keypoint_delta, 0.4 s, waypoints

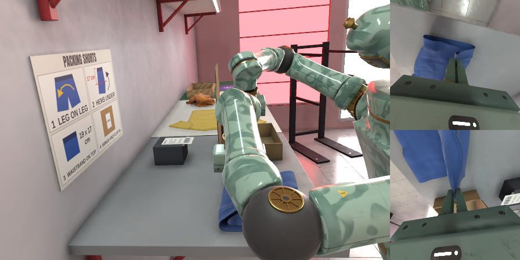R 132 283 853, 1 97 24, -99 -2 12, 8. L 80 347 609, 2 99 13, -99 0 13, 3. Base. Camera 435, -2 29 96, 100 7 0

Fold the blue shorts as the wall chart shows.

R540518495498499499506500498 L521508497504499498495499500 B500500500
